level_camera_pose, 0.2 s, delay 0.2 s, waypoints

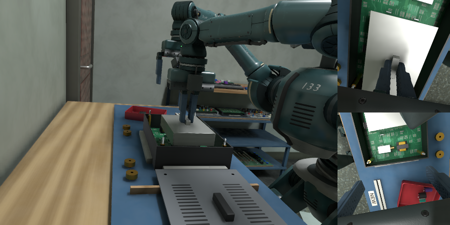R 36 96 787, 1 100 -8, -96 -2 -26, 110. L 62 165 621, 1 100 -1, 98 -1 20, 11. Base. Camera 272, 2 24 97, 100 -10 0
R509524447501600492404498474110 L516541405501600499598499520011 B500500500

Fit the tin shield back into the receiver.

R508524447502600493402500479110 L516546405501600500598499520000 B500500499
